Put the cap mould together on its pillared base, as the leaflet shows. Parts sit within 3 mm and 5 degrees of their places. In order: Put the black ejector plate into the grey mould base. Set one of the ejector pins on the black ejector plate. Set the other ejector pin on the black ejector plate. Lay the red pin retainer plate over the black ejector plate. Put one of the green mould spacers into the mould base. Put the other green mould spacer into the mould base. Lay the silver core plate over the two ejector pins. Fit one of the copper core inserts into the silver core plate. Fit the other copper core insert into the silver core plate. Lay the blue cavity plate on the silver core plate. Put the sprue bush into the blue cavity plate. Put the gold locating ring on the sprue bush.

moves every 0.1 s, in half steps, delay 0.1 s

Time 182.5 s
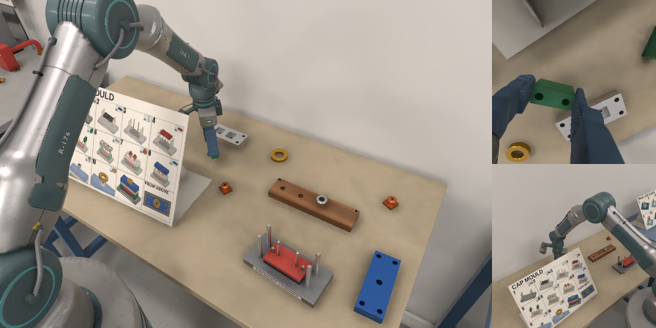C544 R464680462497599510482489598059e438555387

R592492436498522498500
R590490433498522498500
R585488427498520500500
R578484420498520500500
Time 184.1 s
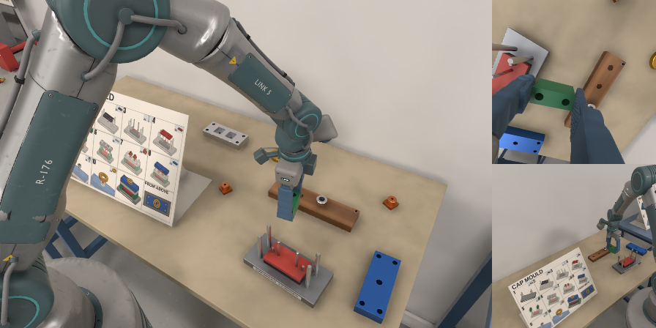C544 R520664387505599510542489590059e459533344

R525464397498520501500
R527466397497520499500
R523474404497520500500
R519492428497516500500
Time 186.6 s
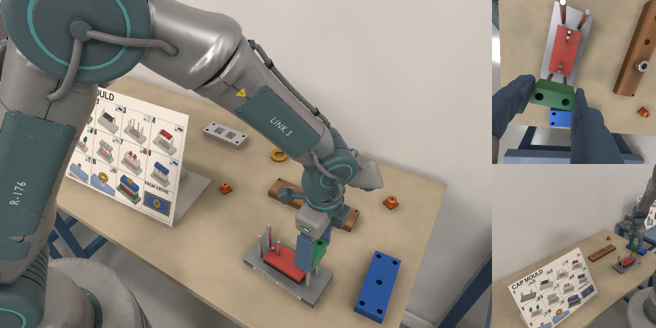C544 R529661354507599508563489577059e461528327

R497506500
R497504500
R496500501
hold
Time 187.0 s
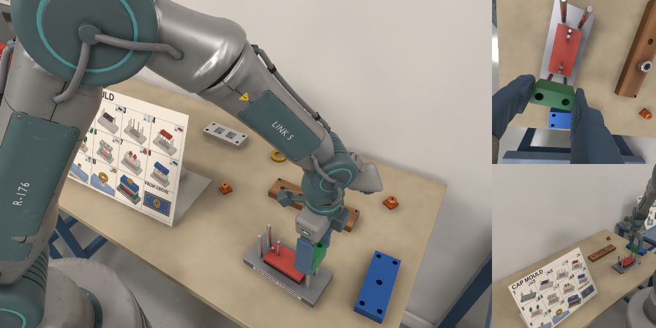C544 R529663354507599508563489577059e462529328

hold
R497510500
R497528500
R497542500
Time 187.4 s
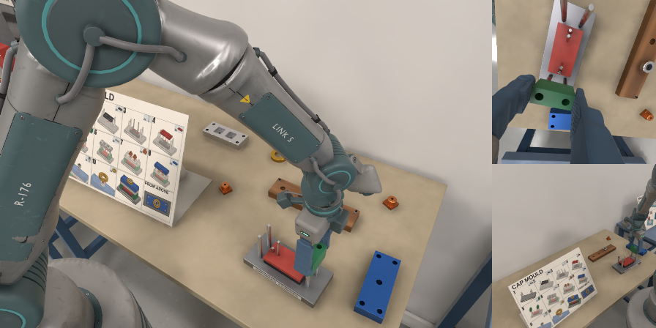C544 R529665354507599508562489577058e463530328

R496548501
R496550501
R496546501
R496534501
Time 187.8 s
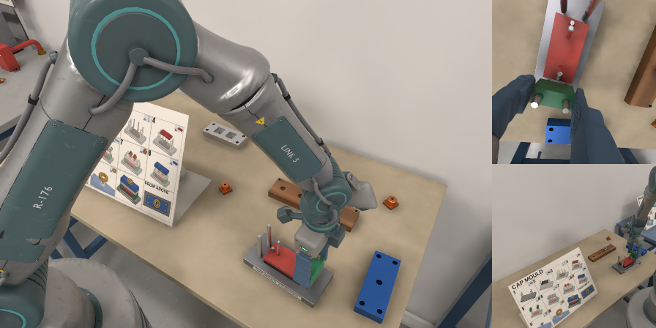C544 R529677354507599508562489578059e469535330

R496522501
R496508501
hold
hold
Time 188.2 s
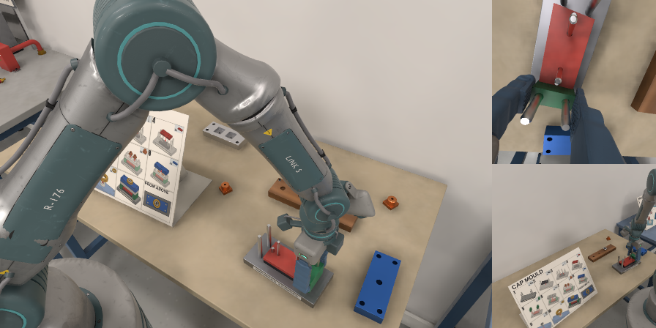C544 R529681354507599508562489578059e473539331

R497494500
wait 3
R497498500500500500513
hold
hold
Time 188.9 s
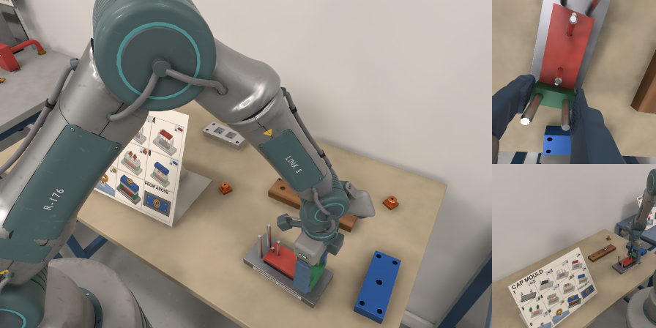C544 R529681354507599508562489577059e473539331

hold
hold
R497496503
R498488504
R499466501
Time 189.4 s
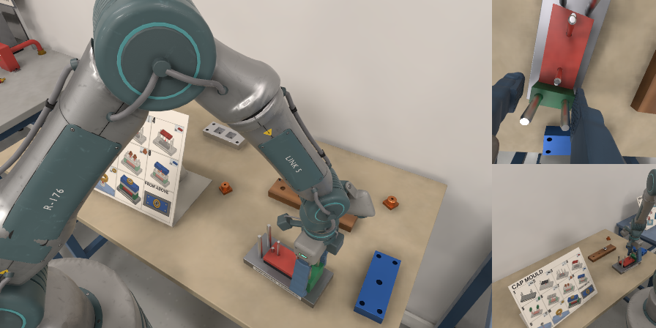C544 R529681354507599508562489577072e473539331

R497440500
R497414500
R495402510
R490410528500504500500
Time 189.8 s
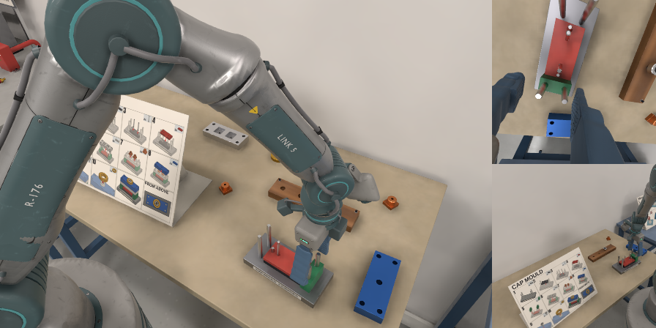C544 R529667354507599508562489577072e466533329

R481434550499508501505
R469472578499510501500
R463500597500510500500
R461512603501510501500
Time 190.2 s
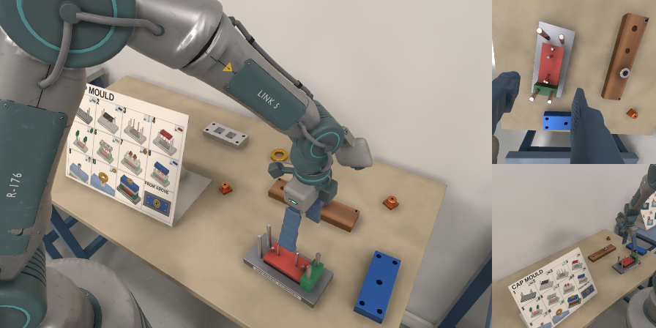C544 R524656367507599507567490573077e457527332

R462512602501512501500
R461514600501512499500
R462514600501512499500
R462512601503512500500
